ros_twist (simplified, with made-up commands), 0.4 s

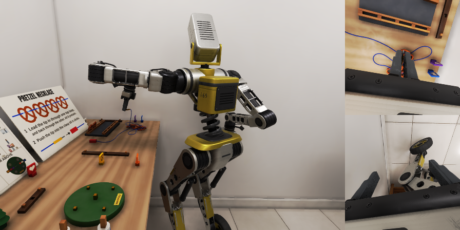R 80 -302 661, 0 -2 -100, -96 30 0, 110. L 405 303 915, 20 19 -96, 81 -59 5, 7. Base. Camera -709 678 1208, 80 -53 -27, -54 -84 4

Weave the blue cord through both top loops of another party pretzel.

right_twist: {linear: {x: 0.000, y: 0.000, z: 0.000}, angular: {x: 0.00, y: 0.00, z: 0.00}}
right_gripper: {position: 0.110}
left_twist: {linear: {x: 0.076, y: 0.125, z: -0.171}, angular: {x: 0.04, y: 0.11, z: 0.02}}
left_gripper: {position: 0.000}
cmd_vel: {linear: {x: 0.000, y: 0.000}, angular: {z: 0.000}}
